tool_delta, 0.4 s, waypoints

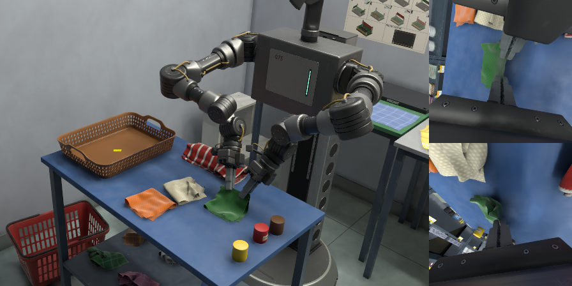R 113 895 1387, 0 77 -64, 58 53 63, 3. L 158 895 1345, -54 82 -20, 58 53 61, 4. Base. Camera 947, 3 47 88, 100 -7 0

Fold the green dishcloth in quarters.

R504516506490500505502 L498515508489500497496 B500500500
